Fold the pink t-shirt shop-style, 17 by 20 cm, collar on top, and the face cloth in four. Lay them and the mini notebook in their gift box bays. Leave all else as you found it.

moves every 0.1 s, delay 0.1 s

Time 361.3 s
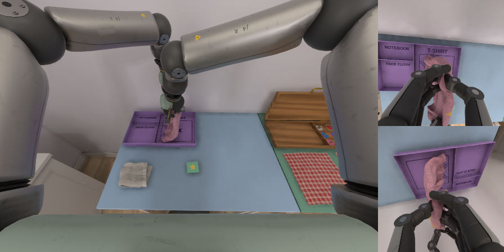C552 R485602352483591538402481501005t500482643i523488640m500505648r477497646e565508311 L485602383509598516600491498003t500512643i523509641m500492648r477501645e435515314 E500552

R514517497498500498500 L514516501
R515518497498500498500e505506503 L515518500
R516519497499500498500e505507503 L516519500499500500500
R516520497499500498500 L515519500
R516520497498500498500 L516518501499499499500
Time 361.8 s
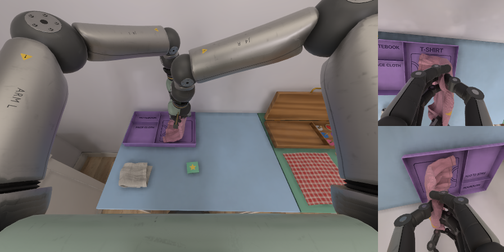C552 R493611351486592536401485501005t500482643i523488640m500505648r477497645e568511312 L493612383509599513600491498003t500512643i523509641m500492648r477501645e441521316 E500552

R516520498 L516518501
R516520498499500498500 L516518501500500499500
R516520497499500498500 L516519500499500500500
R516519496499500498500 L516518500
R517519497 L516518500
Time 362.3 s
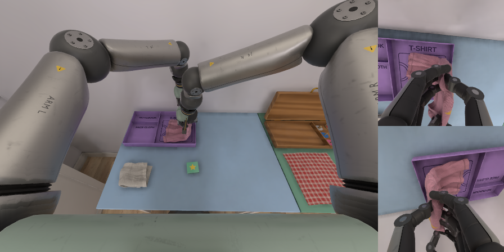C552 R501622351489593534401488501005t500482643i523488640m500504648r477497645e573517314 L502622383510599511600490499003t500512643i523509641m500492648r477501645e450528318 E500552

R515518497498500499500e506510503 L514516500500500500500
R513516497e504507502 L512514501
R511513497499501499500e504507502 L510511501500500499500
R508509497 L507509500
R504505497499500499500 L504504500
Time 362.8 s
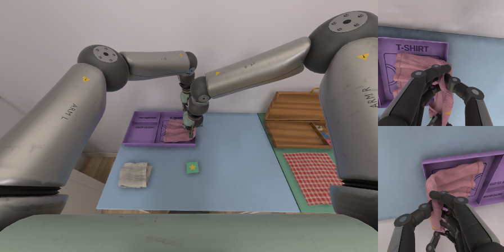C552 R507629351490594532401489501005t500482643i523488640m500504648r477497645e576520315 L508630383510599510599490498003t500512643i523509641m500492648r477501645e456534319 E500552

L501501500500499500500
R500501497
hold
hold
hold
hold
R500500497
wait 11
R498503497 L497501500
R495505497 L494504500500500500500
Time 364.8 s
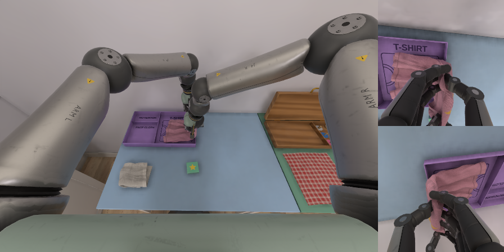C552 R508630351490594532401489501005t500482643i523488640m500504648r477497645e576521315 L508630383510599509599490499003t500512643i523509641m500492648r477501645e457535319 E500552

R492508497500500499500 L491507500500500501500
R489509496499500498500 L489508500
R488511496 L487509500500500501500
R487512497 L486510500
R487512497499500499500 L486510500500499501500
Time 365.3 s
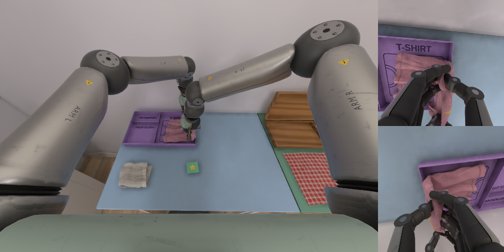C552 R503634351492595531400491501005t500482643i523488640m500504648r477497645e569525317 L503635383509599508600492498003t500512643i523509641m500492648r477501645e454537319 E500552

R486512496499500498500 L486510500499499502500
R485511496 L486510500
R485511496499500499500 L485510499499500501500
R485510496498500499500 L483509500
R484510496498500499500e479510501 L483508500499500501500
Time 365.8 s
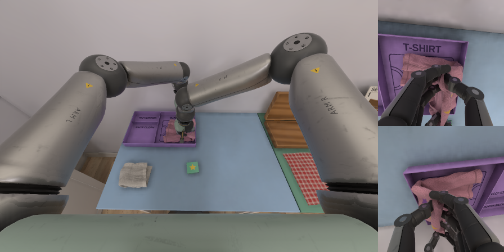C552 R495640351493595530400493501005t500482643i523488640m500504648r477497645e560530318 L496641383506600506600494499003t500512643i523509641m500492648r477501645e451540320 E500552

R485510497e479508500 L484508500
R486511496498500499500 L486509500499500501500t500479489
R488512496 L488511499
R491513497499500499500 L491512500499499501500
R494514496499501499500 L493512500499499501500
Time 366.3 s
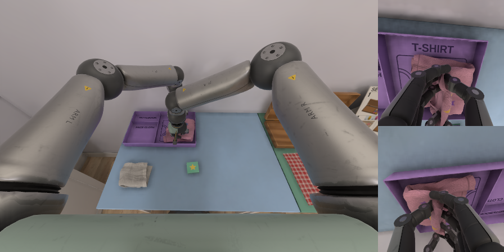C552 R488646351495596527400494501005t500482643i523488640m500504648r477497645e551534318 L489646382505600504600495499003t500512643i523509641m500492648r477501646e449543320 E500552

R495514496498501499500 L495512500499500501500
R497512496499500499500 L497510500
R498509497499500499500 L498508500e506514501
R499506496 Le505512501
hold
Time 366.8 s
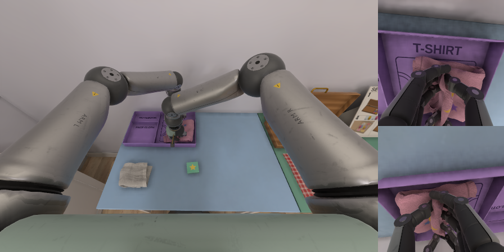C552 R486652351497597526400496501005t500482643i523488640m500504648r477497645e548538318 L487652382504600503600496498003t500512643i523509641m500492648r477501646e450547320 E500552

hold
R501501497
hold
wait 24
R499501497i500501500r500491495 L499499500t500480489m500520491r500511494
R498501497t500511496i500512504m500494496r500502499 L498499500t500490495i500489504m500508495r500500498
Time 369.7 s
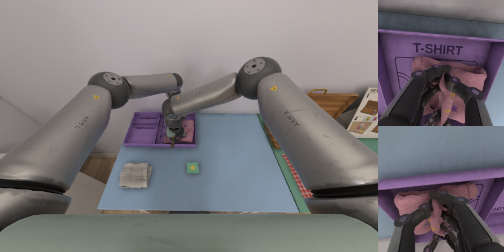C552 R486654351497597525400496501005t500482643i523488640m500504648r477497645e547540318 L486654382504600503600496498003t500512643i523509641m500492648r477501646e450550320 E500552

R498501497t500493501i500534507m500517500r500522502 L497499501t500511501i500468507m500487499r500478502
R498500497t500480502i500546506m500532499r500534502 L497499501t500525502i500456506m500477499r500464501
R498500497t500477502m500530499r500538500 L497499500t500529502m500478499r500467501
R498500498t500477501m500522499e501509501 L498499498t500528501i500478500m500480499r500477499
R498500499t500489500i500512499m500511499r500514499e501510501 L498499498t500513500i500489499m500487499r500489499
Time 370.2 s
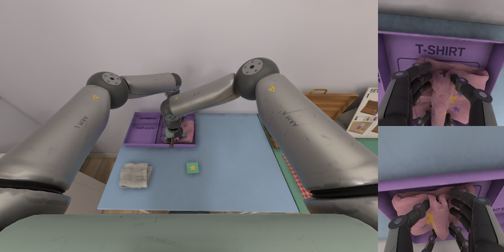C552 R485654350497597525400496501047t500466645i523530647m500531647r477530647e546540318 L485654383504600503600496499043t500533645i523469647m500472647r477469647e449550320 E500552

R499500499t500496500e502510501 L498499498t500504499
R498499499t500501500m500502500e498506500 L497500498t500499500
R498499499 L497499499
R498499499
R498499499 L498498498
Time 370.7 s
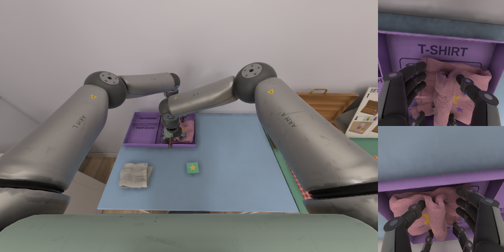C552 R483654350497597525400496501061t500460645i523538646m500539647r477538646e547543318 L484654383504600503600496499061t500540645i523462647m500462647r477462646e448549320 E500552

R498500499 L497499498
R498500499 L497499499
R498499499 L498499498
R498499499 L498499498
R498499499 L498499498
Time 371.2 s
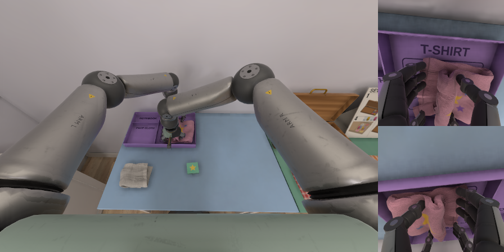C552 R482654350497597525400496501061t500460645i523538646m500539647r477538646e545543318 L482654383504600503600496499060t500540645i523462647m500462647r477462646e447549320 E500552

R498499499 L498499499
R498499499 L498499499
R498499499 L497499498
R498499499 L497499498
R498498499 L498498499
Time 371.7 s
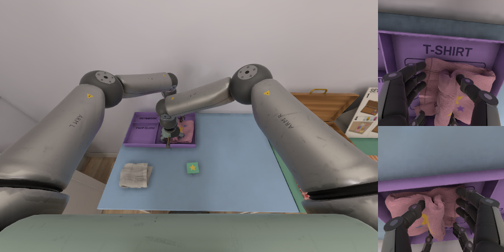C552 R480654350497597525400496501061t500460645i523538646m500539647r477538646e544544318 L481654383504600503600496499060t500540645i523462647m500462647r477462646e445549320 E500552

R499495499 L498495498
R499490499501500501500 L498490498
R499484498 L499484497501500500500
R499479497501500501500 L499479497501500499500
R500477496502500501500 L499477498501500499500
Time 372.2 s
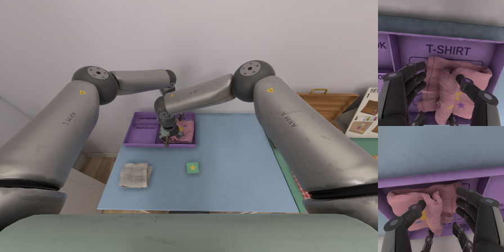C552 R479648349496596526400495501061t500460645i523538646m500539647r477538646e545540318 L480648382504600504600496499060t500540645i523462647m500462647r477462646e442544320 E500552

R500478495502500501500 L499478498501500499500
R501478494502500501500 L501478499
R502479494 L501479500500500499500
R502483495501500501500e504488499 L502483499500500499500
R502488495 L501488499
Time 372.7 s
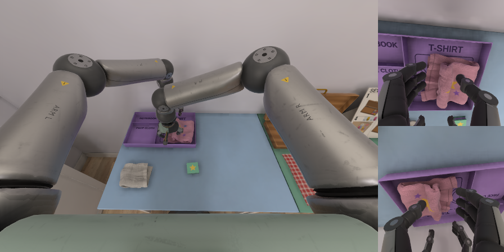C552 R480637347494596529400493501061t500460645i523538646m500539647r477538646e549533317 L480637383506600505600494499060t500540645i523462647m500462647r477462646e438538319 E500552

L501493499
hold
hold
hold
R506498497500499500500 L498498498500498499500
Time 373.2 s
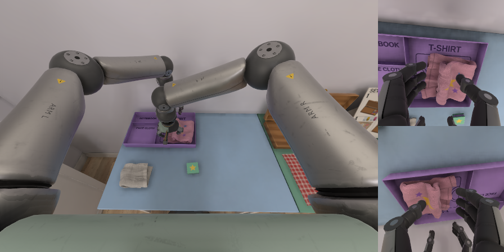C552 R480636347494595529400493501061t500460645i523538646m500539647r477538646e549532317 L480636383506600505600494499060t500540645i523462647m500462647r477462646e438537319 E500552

R513496496499497500500 L494497497500497498500
R519495496498495499500 L490497495500496497500
R523495495498494498500 L489497494500495496500
R527495494497493498500 L486497493500493495500
R530495494497492498500e528491499 L485498492500492495500
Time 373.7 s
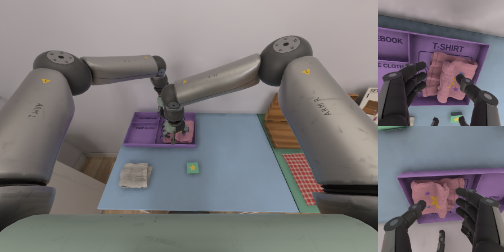C552 R490634345493597525400495492061t500460645i523538646m500539647r477538646e560529318 L475635381512599506599487508060t500540645i523462647m500462647r477462646e428536318 E500552

R531497495497492498500e527491498 L485499491500493495500
R532498496497491497500 L485499490500494494500
R532499497497491497500 L484500489499495493500
R531499496497491496500 L484502488499497492500
R531499497498491496500 L485504487499497492500
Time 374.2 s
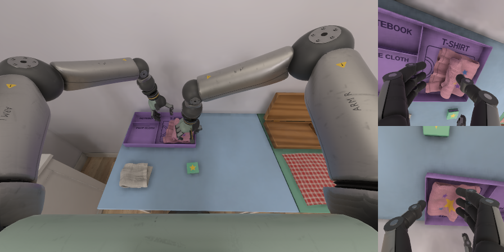C552 R505633343494598519403499478061t500460645i523538646m500539647r477538646e571525317 L467635377522597507596477518060t500540645i523462647m500462647r477462646e414538314 E500552

R531499497498491496500 L485505486499497492500
R529500497498491496500e515494496 L486505486499498492500
R526500498498492496500 L487505486499498493500
R521499499498494496500 L490505488499498495500
R516499499499495497500 L493504490500498496500
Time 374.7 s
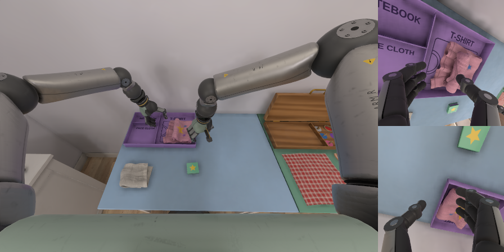C552 R521633342499599515408505461061t500460645i523538646m500539647r477538646e583522314 L459638370535593506591464523060t500540645i523462647m500462647r477462646e397543305 E500552

R509499499 L497501494
L499500497500500499500
hold
L501499500
Lt500509500i500509500m500509500r500509500
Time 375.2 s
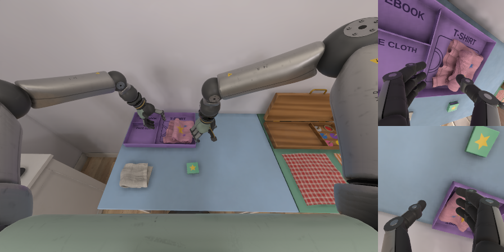C552 R524633342500599514409506459061t500460645i523538646m500539647r477538646e584522314 L458639368537593507590462524060t500540645i523462647m500462647r477462646e394544304 E500552

Lt500514500i500509501m500509501r500509501
Li500509501m500509501
Li500509501m500509501r500508501
Li500510500m500510500r500509500
Li500510500m500510500r500510500
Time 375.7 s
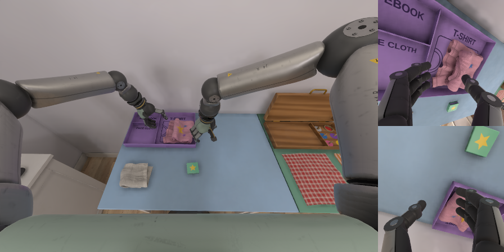C552 R523633342500599514409506459061t500460645i523538646m500539647r477538646e584522314 L459639369537593507590462524061t500553645i523474648m500474648r477473648e395544304 E500552

Li500511499m500511499r500510499
Lr500509499
hold
hold
hold
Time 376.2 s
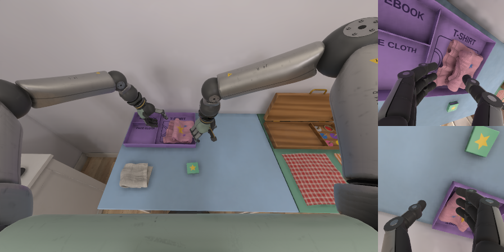C552 R523633342500599514409506459061t500460645i523538646m500539647r477538646e584522314 L459639369537593507590462524051t500554645i523485647m500485647r477485647e395544304 E500552

L505499498500502502500
L509499497500504504500
L514500496500505506500
L517501496500506507500
L520502496500507508500
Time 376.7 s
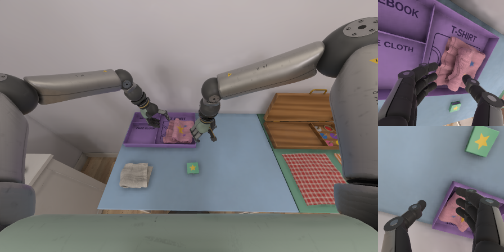C552 R523633342500599514409506459061t500460645i523538646m500539647r477538646e584522314 L464639368531595504594469517051t500554645i523485647m500485647r477485646e401542308 E500552

L521503496501508509500
L522503496501509510500
L520504496500508510500
L519507496500506508500
L517510497500505507500
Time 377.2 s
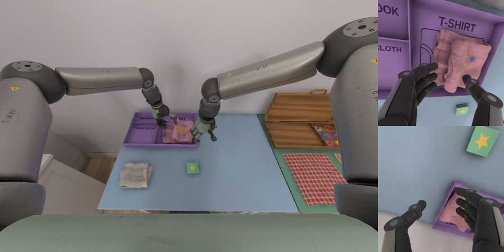C552 R523633342500599514409506459061t500460645i523538646m500539647r477538646e583522314 L474642366515599501599485503051t500554645i523485647m500485647r477485646e416540315 E500552

L513510498499504506500
L509507498499503504500
L505504498500501502500
hold
hold
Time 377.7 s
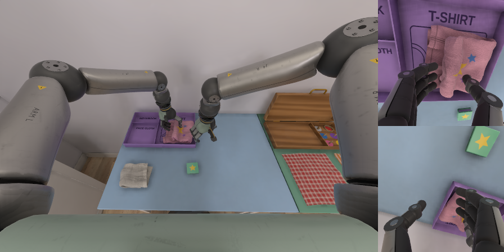C552 R523633342500599514409506459061t500460645i523538646m500539647r477538646e583522314 L478646365509600500600491499051t500554645i523485647m500485647r477485646e424541318 E500552

hold
hold
hold
L499499500
hold
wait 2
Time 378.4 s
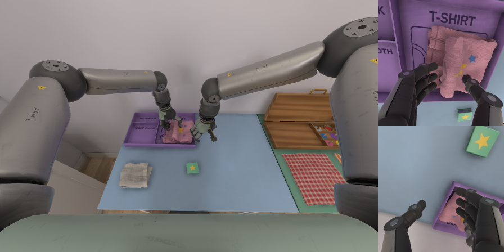C552 R523633342500599514409506459061t500460645i523538646m500539647r477538646e584522314 L478646366509600500600491499051t500554645i523485647m500485647r477485646e424541318 E500552

L500503499
L500507498
L501510498
L502511498
L502510498
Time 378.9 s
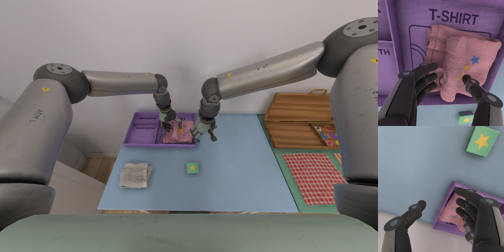C552 R523633342500599514409506459061t500460645i523538646m500539647r477538646e584522314 L478650365509600500600491499051t500554645i523485647m500485647r477485646e425544318 E500552

L504507498
L509504498
L514502498
L515501499
L515500499
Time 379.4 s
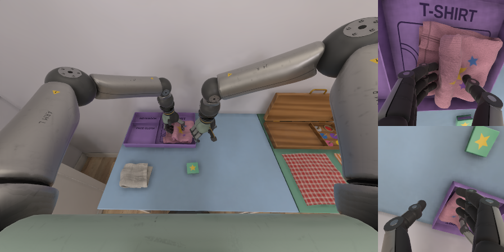C552 R523633342500599514409506459061t500460645i523538646m500539647r477538646e584522314 L483653365509600500600491499051t500554645i523485647m500485647r477485646e430546319 E500552

L513500499
L512500498
L509500499
L507499499
hold
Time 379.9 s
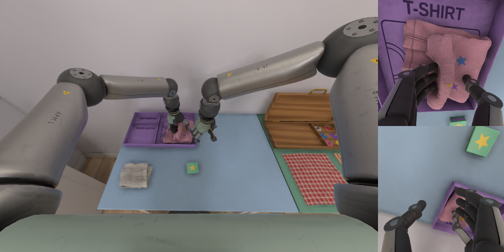C552 R523633342500599514409506459061t500460645i523538646m500539647r477538646e583522314 L489653365509600500600491499051t500554645i523485647m500485647r477485646e434547320 E500552

hold
hold
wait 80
L501500499500500501500
L502501499500500502500
L504503499500500504500
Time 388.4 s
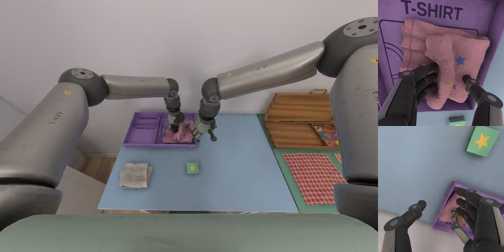C552 R523633342500599514409506459061t500460645i523538646m500539647r477538646e584522314 L489653365508600500600492499051t500554645i523485647m500485647r477485646e436547320 E500552

L505504499500500505500
L504504499500500504500
L502504498501500504500
L501505498501500504500
L501506499500500504500
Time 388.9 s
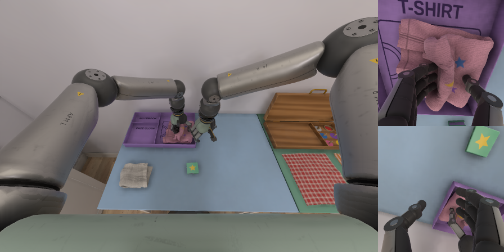C552 R523633342500599514409506459061t500460645i523538646m500539647r477538646e583522314 L491656365500600500600500499051t500554645i523485647m500485647r477485646e443548320 E500552

L500504499
L500503499500500502500
hold
L500501499
hold
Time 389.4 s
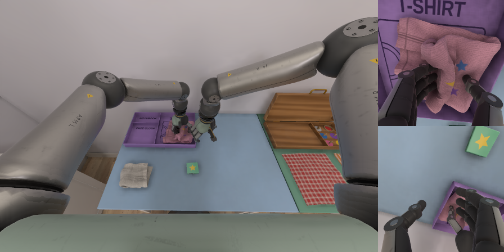C552 R523633342500599514409506459061t500460645i523538646m500539647r477538646e583522314 L491658365496600500600504499051t500554645i523485647m500485647r477486646e447549321 E500552

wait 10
Li500491500m500492500r500491500
Li500489501m500489501r500488502
Li500489501m500489501r500488502
Li500488501m500488501r500487501
Li500488501m500489501r500489501
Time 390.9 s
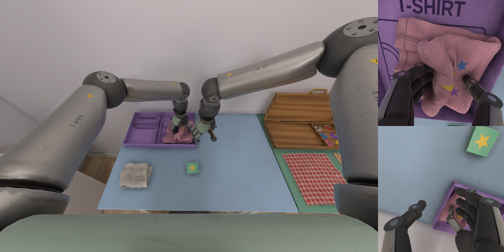C552 R523633342500599514409506459061t500460645i523538646m500539647r477538646e583522314 L491658365496600500600504499062t500554645i523474647m500474648r477474648e447549320 E500552

Li500488500m500489500r500489500
Li500489500m500489500r500489500
Li500489499m500490499r500490499
Li500490499m500490499r500490499
Lm500492499
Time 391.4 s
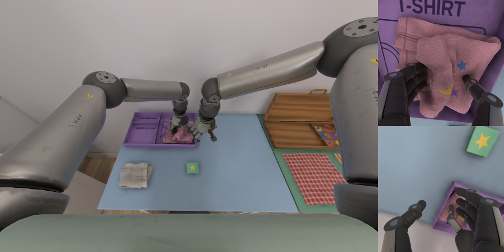C552 R523633342500599514409506459061t500460645i523538646m500539647r477538646e583522314 L491658365496600500600504499075t500554645i523459647m500460648r477460648e447549320 E500552

hold
hold
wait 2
Li500489499m500488499r500488499
hold
Li500489499m500489499r500488499
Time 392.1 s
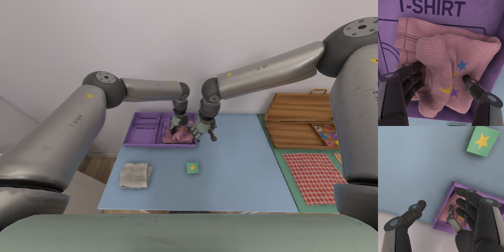C552 R523633342500599514409506459061t500460645i523538646m500539647r477538646e583522314 L491658365496600500600504499086t500554645i523450647m500450647r477450647e447549320 E500552

Li500492500m500492500r500492500
Lm500494500r500494500
Li500495500m500495500r500494500
Li500495500m500495500r500494500
Li500495500m500495500r500494500
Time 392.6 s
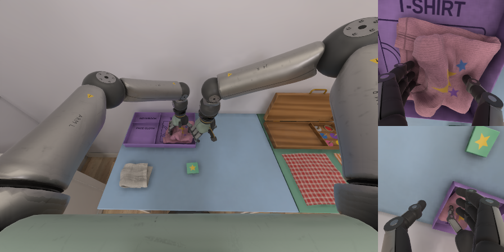C552 R523633342500599514409506459061t500460645i523538646m500539647r477538646e583522314 L491658365496600500600504499098t500554645i523439646m500438646r477438647e447549320 E500552

Li500495500m500495500r500495500
Li500495500m500495500r500495499
Li500495500m500495500r500494499
Li500495499m500495499r500494499
Li500495499m500495499
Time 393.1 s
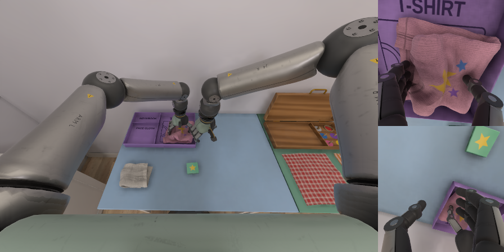C552 R523633342500599514409506459061t500460645i523538646m500539647r477538646e583522314 L491658365496600500600504499107t500554645i523430646m500429646r477429646e447549320 E500552

Lt500499500i500495499m500494499r500495499
Lt500498500r500495499
Li500496499m500495499r500495499
Lt500498500i500496499m500494498r500495499
Lt500498500i500496499r500495498
Lt500498500i500496499
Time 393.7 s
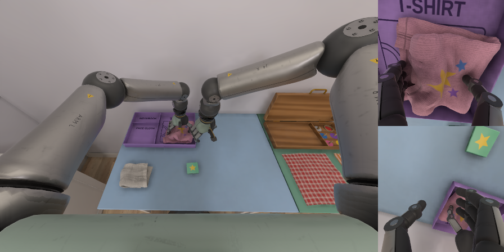C552 R523633342500599514409506459061t500460645i523538646m500539647r477538646e583522314 L491658365496600500600504499115t500553645i523423644m500420644r477420644e447549320 E500552

Li500496499m500498499
Li500496499
hold
L500498498
L499494498500500499500
L498489499t500498500
L498484500500500498500t500497499
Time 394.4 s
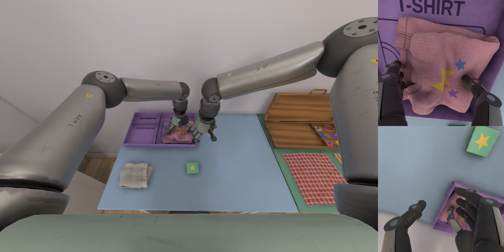C552 R523633342500599514409506459061t500460645i523538646m500539647r477538646e583522314 L491657365497600500600503499116t500551644i523417643m500418643r477418643e446549320 E500552

L497481501500500497500
L494480503500500495500t500497499
L491481504500500494500t500498499
L487482507500500494500
L484482510500500495500t500501500
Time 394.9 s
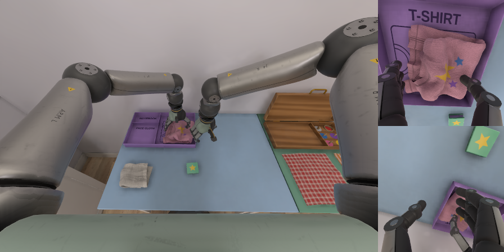C552 R523633342500599514409506459061t500460645i523538646m500539647r477538646e583522314 L488647367505600500600495499112t500548643i523417643m500418643r477417643e435542320 E500552

L483486511500500495500
L482489511500500495500
L484491509500500496500t500499500
L488494507500500497500
L493497504
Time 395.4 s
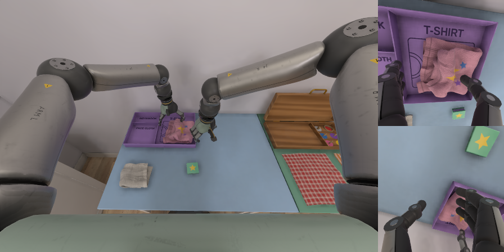C552 R523633342500599514409506459061t500460645i523538646m500539647r477538646e584522314 L480641373513599500599487499113t500548643i523417643m500418643r477417643e427540318 E500552

hold
Lt500501500
hold
Lt500502500
hold
